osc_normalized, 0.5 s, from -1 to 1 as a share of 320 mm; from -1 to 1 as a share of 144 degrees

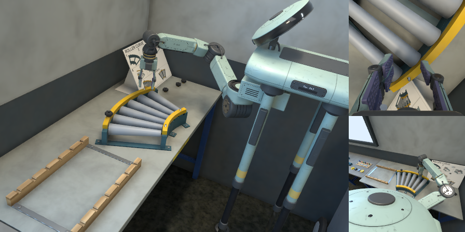R 709 -11 947, 0 0 -100, 88 47 0, 52. Base. Camera 73 1287 1668, 28 -80 -53, -90 -41 14

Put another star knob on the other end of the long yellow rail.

[0.005, -0.336, -0.002, 0.000, -0.001, 0.402, 0.14, 0.000, 0.000, 0.000]
